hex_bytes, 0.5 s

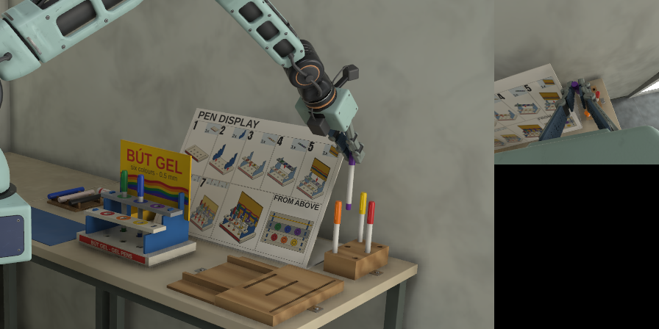R 230 344 1616, 45 68 58, 78 1 -62, 11. Base. Camera 567, 1 23 97, 100 -5 0

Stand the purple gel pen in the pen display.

7585F948A800800800FFF800800800
